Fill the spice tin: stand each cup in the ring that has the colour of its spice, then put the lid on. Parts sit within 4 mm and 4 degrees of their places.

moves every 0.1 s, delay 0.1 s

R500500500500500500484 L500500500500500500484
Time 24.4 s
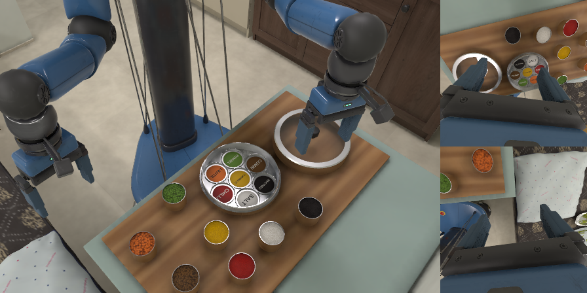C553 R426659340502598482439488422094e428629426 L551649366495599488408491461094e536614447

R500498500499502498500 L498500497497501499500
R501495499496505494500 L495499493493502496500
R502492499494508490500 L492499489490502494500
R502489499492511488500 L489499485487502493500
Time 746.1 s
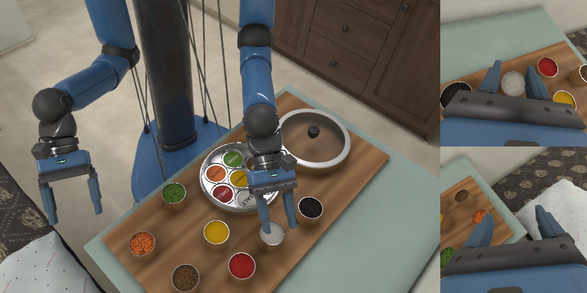C553 R427675336522559422404500472078e431666455 L532684336518558421403500478053e523659461

L499501507
L500504504
hold
hold
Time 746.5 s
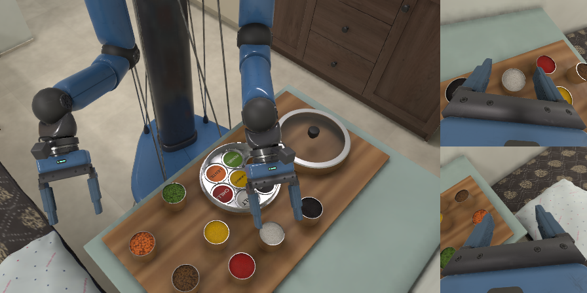C553 R427675336522559422404500472078e431666455 L531683338518558421403500478078e523660464

L501507497
L501513494
L501514493
L501512494
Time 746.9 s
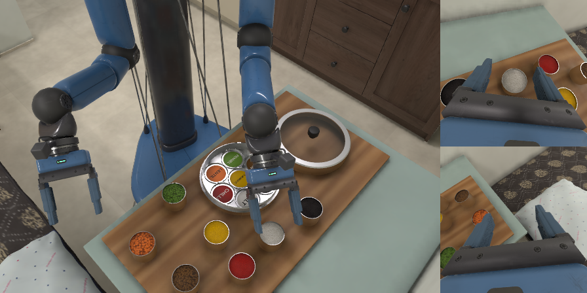C553 R427675336522559422404500472078e431666455 L531686337518558421403500478078e523659463

L501509496
L501506498500500500467
L500503499
L500502499
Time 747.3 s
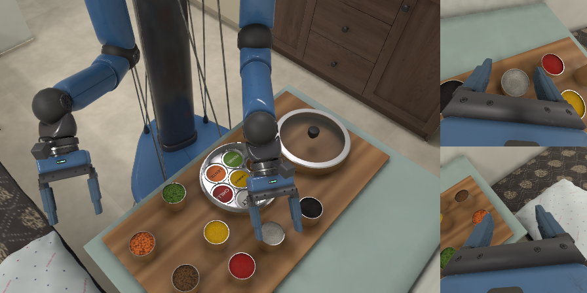C553 R427675336522559422404500472078e431666455 L532691334518558421403500478078e523659461

hold
hold
hold
hold
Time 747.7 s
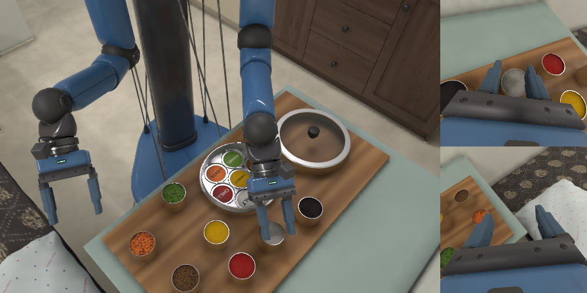C553 R427675336522559422404500472078e431666455 L532691334518558421403500478045e523658461

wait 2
L500492501
L500484501500501500533
L499478504
L498478508
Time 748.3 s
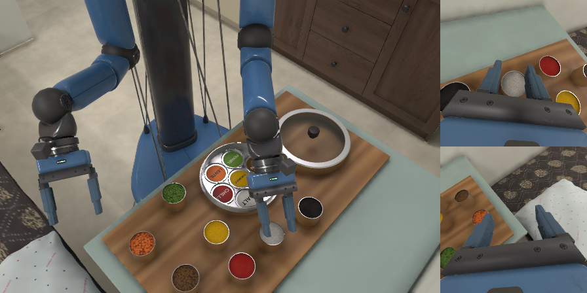C553 R427675336522559422404500472078e431666455 L532686335518558420402500478045e523659461

L498489508
L499501506
L499504503
hold
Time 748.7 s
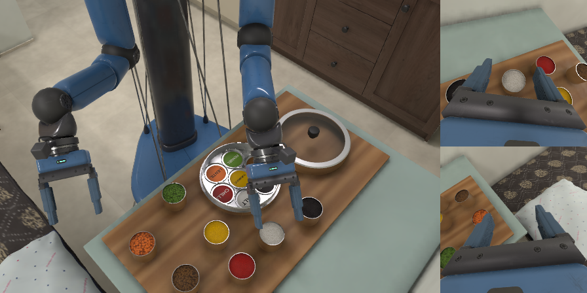C553 R427675336522559422404500472078e431666455 L531683338518558420402500478078e523660463

hold
hold
L501506498
L502513495
L502514494
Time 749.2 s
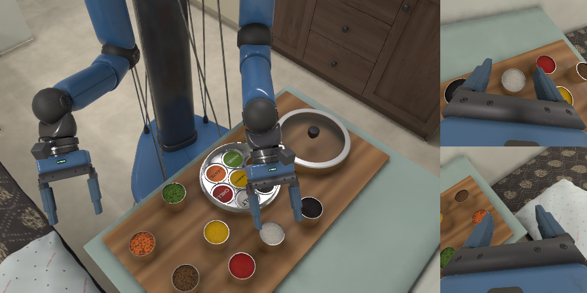C553 R427675336522559422404500472078e431666455 L531684337518558421402500478078e523660463

L501512495
L501509496
L500506497499500500467
L500503499
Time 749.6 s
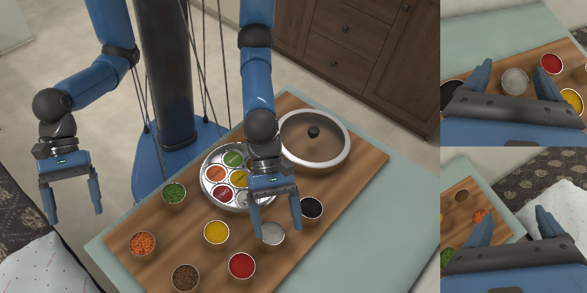C553 R427675336522559422404500472078e431666455 L532690335518558421402500478078e523659462

L500502500
hold
hold
hold
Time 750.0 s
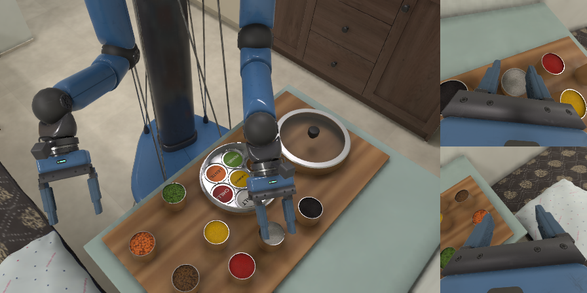C553 R427675336522559422404500472078e431666455 L532691335518557420402500478045e523659461

hold
hold
L500492500
L500484501500500500533
L499478504
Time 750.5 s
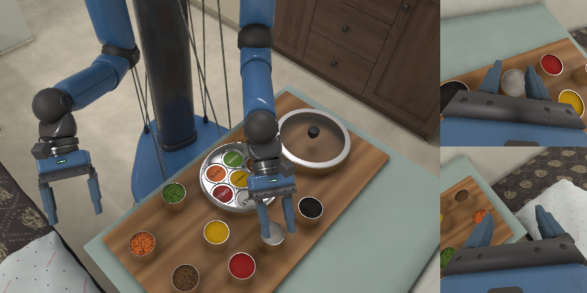C553 R427675336522559422404500472078e431666455 L532688335518557420402500478045e523659461

L498478507
L498489507
L499501506
L499505504
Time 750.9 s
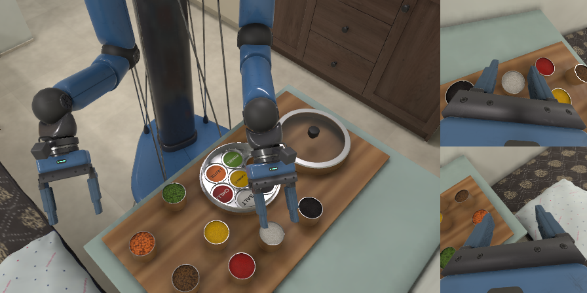C553 R427675336522559422404500472078e431666455 L531682337518557420402500478063e523659463

L500502501
hold
hold
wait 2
L500506497
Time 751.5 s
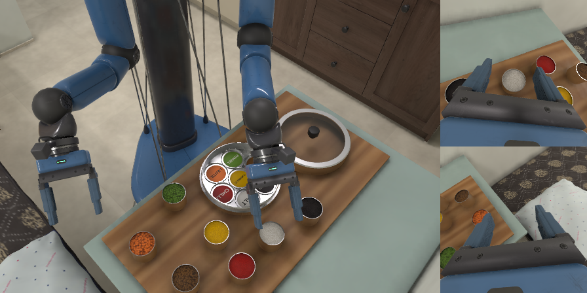C553 R427675336522559422404500472078e431666455 L531683338518557420402500478078e523660464

L500513495
L501514494
L501512495
L501509496
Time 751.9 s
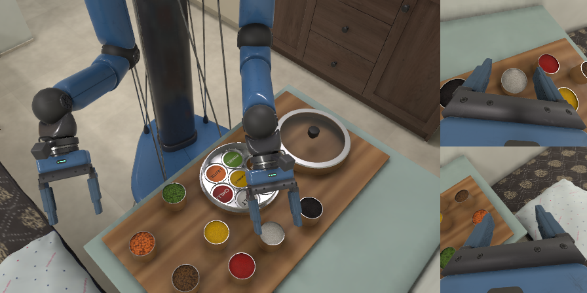C553 R427675336522559422404500472078e431666455 L531688336518557420402500478078e523659463

L501506497500500500467
L501503499
L500502500
hold
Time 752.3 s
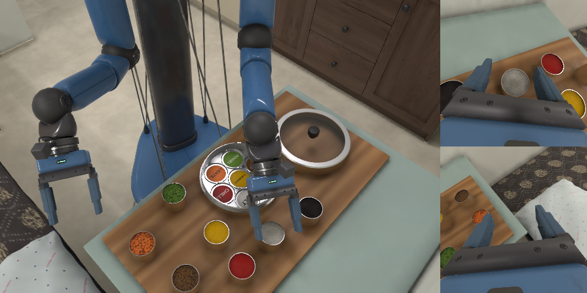C553 R427675336522559422404500472078e431666455 L532691335518557420402500478076e523659461

hold
hold
hold
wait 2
L500492500
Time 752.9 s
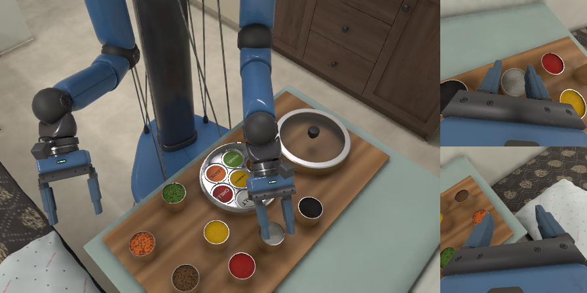C553 R427675336522559422404500472078e431666455 L532691335518557420402500478045e523659461

L500484501500500500533
L499478504
L499478507
L499489508
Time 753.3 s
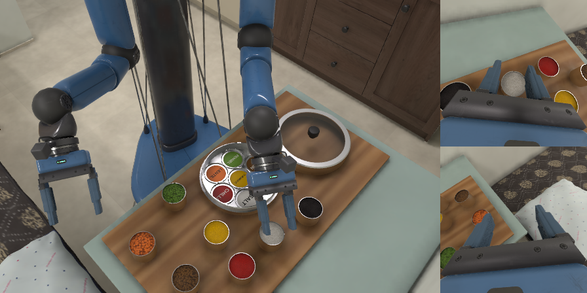C553 R427675336522559422404500472078e431666455 L532685335518557420402500478053e523659462

L499501506
L499505503
hold
hold
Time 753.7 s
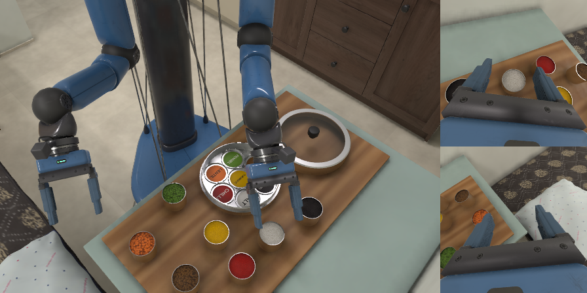C553 R427675336522559422404500472078e431666455 L531683338518557420402500478078e523660464

hold
L501506498
L501512495
L501513494
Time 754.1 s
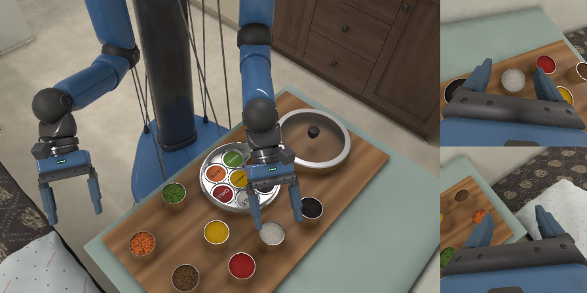C553 R427675336522559422404500472078e431666455 L531684337518558420402500478078e523660464

L501512494
L501509496
L501506497500500500467
hold
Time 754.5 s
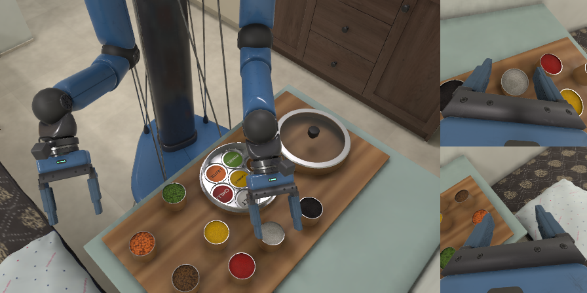C553 R427675336522559422404500472078e431666455 L532690335518557420402500478078e523659462

L500502499
hold
hold
hold
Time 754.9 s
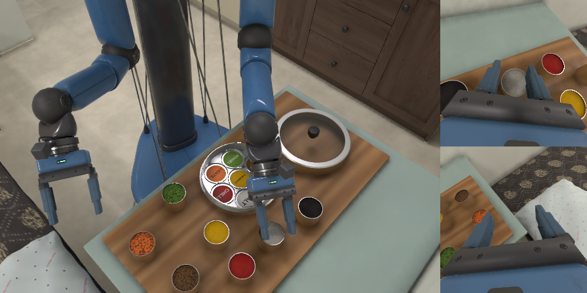C553 R427675336522559422404500472078e431666455 L532691334518558420402500478045e523659461

hold
hold
L500492501
L500484502500500500533
L499479504
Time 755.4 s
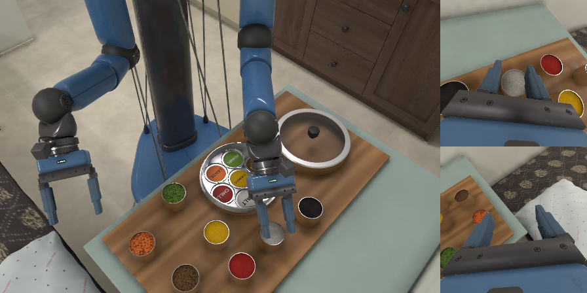C553 R427675336522559422404500472078e431666455 L532688335518557420402500478045e523659461

L498478507
L498489508
L499501506
L500504503
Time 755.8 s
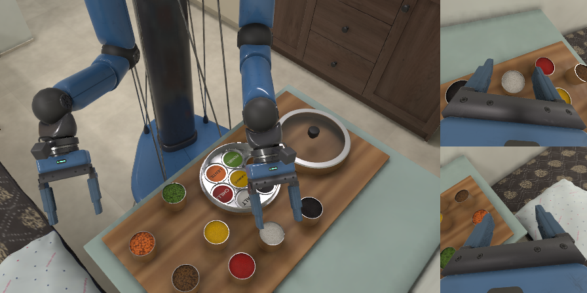C553 R427675336522559422404500472078e431666455 L531682337518558420402500478078e523659463

hold
hold
hold
L500507497
L501513495
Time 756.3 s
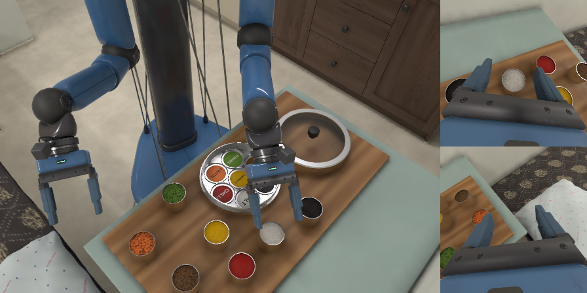C553 R427675336522559422404500472078e431666455 L531683338518558420402500478078e523660464

L501514494
L501512494
L501509496
L501505498500500500467
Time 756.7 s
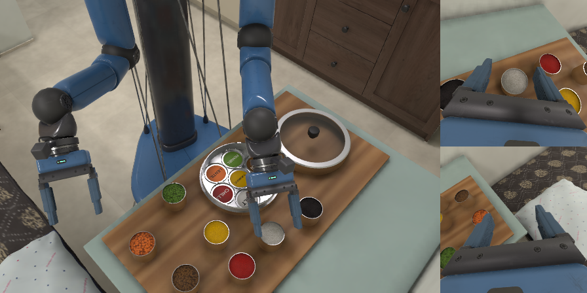C553 R427675336522559422404500472078e431666455 L532689335518558420402500478078e523659462

L500503499
L500502499
hold
hold
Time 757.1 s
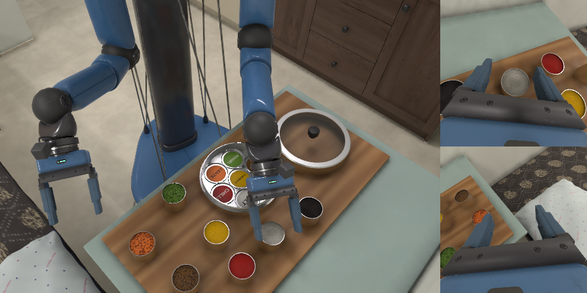C553 R427675336522559422404500472078e431666455 L532691334518558420402500478074e523659461

hold
hold
hold
hold
L500492500
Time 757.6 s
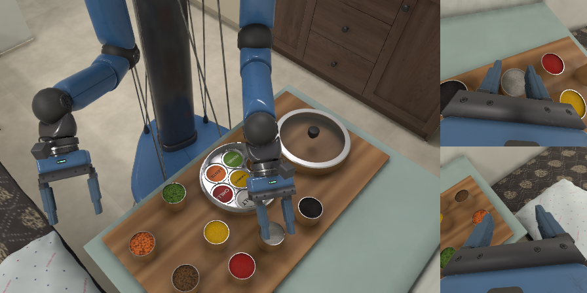C553 R427675336522559422404500472078e431666455 L532691334518558420402500478045e523659461

L500484501500500500533
L499479504
L498478508
L498489508
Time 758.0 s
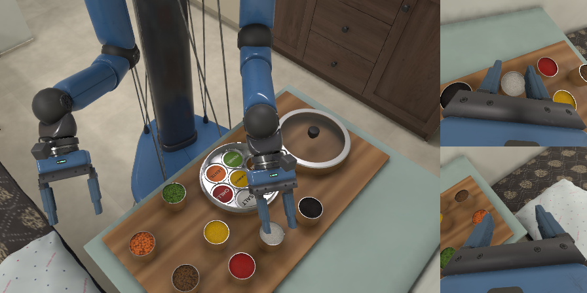C553 R427675336522559422404500472078e431666455 L532684336518558420402500478045e523659462

L499501506
L500504503
L500502501
hold
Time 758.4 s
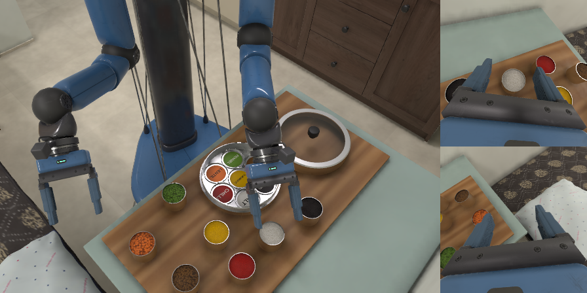C553 R427675336522559422404500472078e431666455 L531683338518558420402500478078e523660464

hold
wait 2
L501506497
L501512495
L502514494
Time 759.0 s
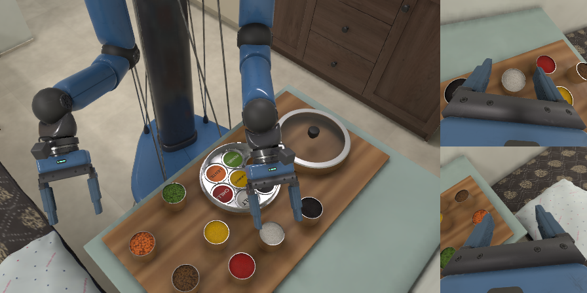C553 R427675336522559422404500472078e431666455 L531684337518558420402500478078e523660464

L501512494
L501509496
L500506498500500500467
L500503499
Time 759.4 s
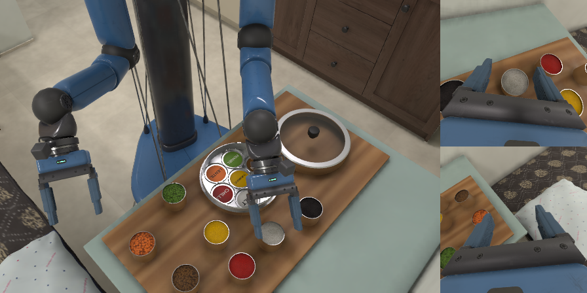C553 R427675336522559422404500472078e431666455 L532690335518558420402500478078e523659462

L500502499
hold
hold
hold
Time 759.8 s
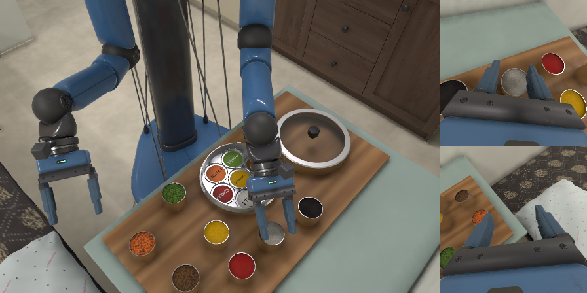C553 R427675336522559422404500472078e431666455 L532691334518558420402500478045e523659461

hold
hold
L500492500
L500484501500500500533
L499478504
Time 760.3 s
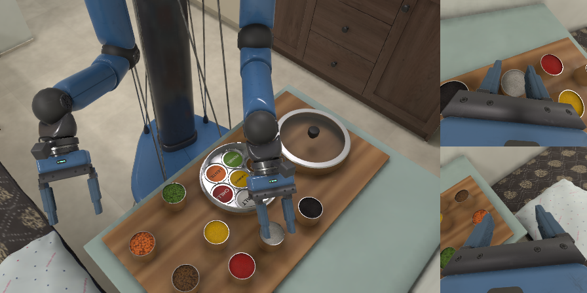C553 R427675336522559422404500472078e431666455 L532689334518558420402500478045e523659461

L498478508
L498489508
L499501506
L500504503
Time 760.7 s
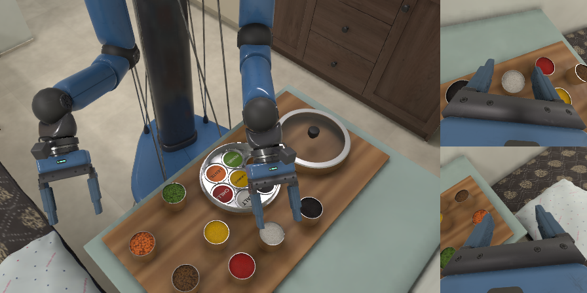C553 R427675336522559422404500472078e431666455 L531682337518558420402500478077e523659463

L500502501
hold
hold
L500506498
L501513495
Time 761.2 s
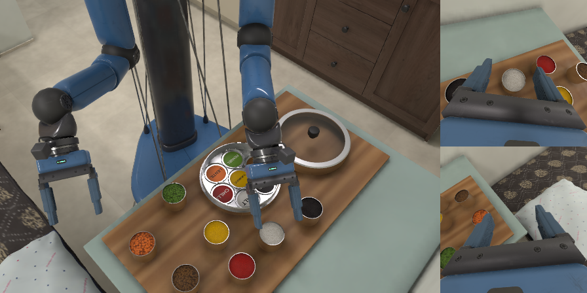C553 R427675336522559422404500472078e431666455 L531683338518558420402500478078e523660464

L502514493
L502512494
L501509496
L500506498500500500467
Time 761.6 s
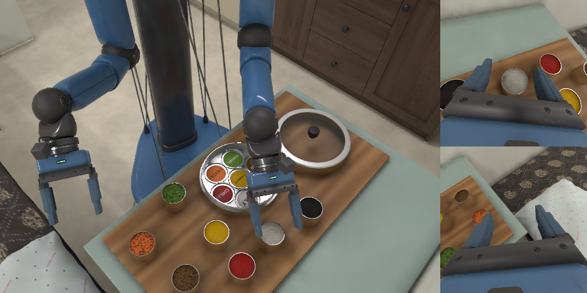C553 R427675336522559422404500472078e431666455 L532689335518558420402500478078e523659462

L500503499
L500502499
hold
hold
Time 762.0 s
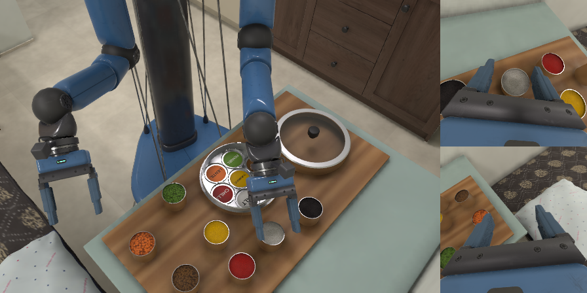C553 R427675336522559422404500472078e431666455 L532691335518558420402500478070e523659461

hold
hold
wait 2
L500492500
L500484501500500500533
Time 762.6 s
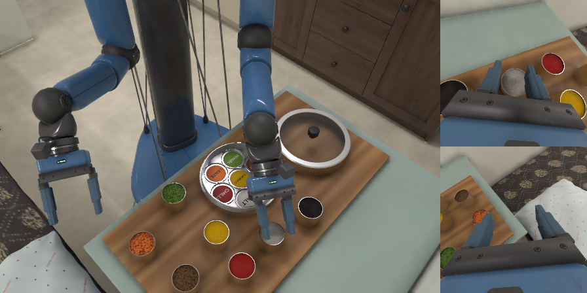C553 R427675336522559422404500472078e431666455 L532691334518558420402500478045e523659461

L499478504
L498478508
L498489508
L499501506
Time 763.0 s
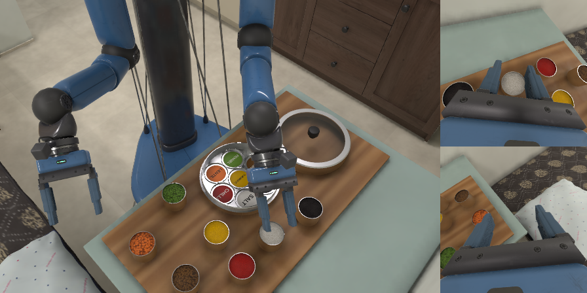C553 R427675336522559422404500472078e431666455 L531683336518558420402500478050e523659462

L500504503
L500502501
hold
hold
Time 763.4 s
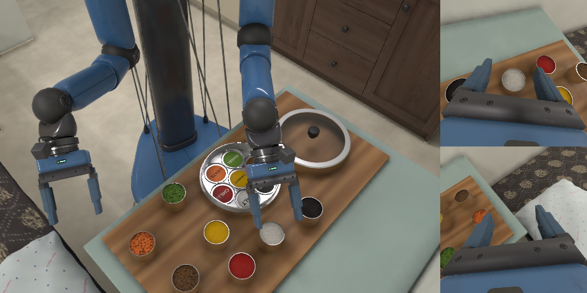C553 R427675336522559422404500472078e431666455 L531683338518558420402500478078e523660464

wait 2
L501506497
L501513495
L501514494
L501512494
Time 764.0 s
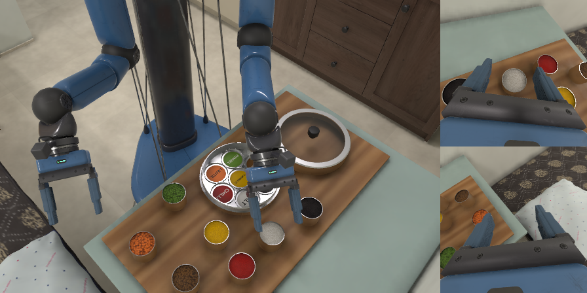C553 R427675336522559422404500472078e431666455 L531686337518558420402500478078e523659463

L501509496
L501506498500500500467
L501503498
L500502499
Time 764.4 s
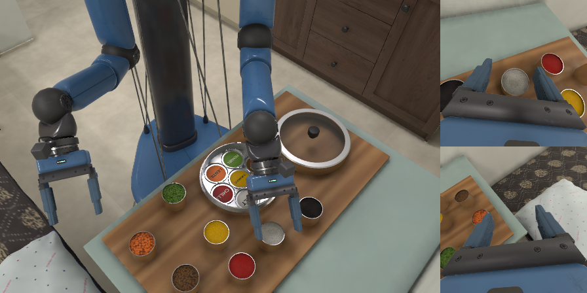C553 R427675336522559422404500472078e431666455 L532690335518558420402500478078e523659461

hold
hold
hold
hold
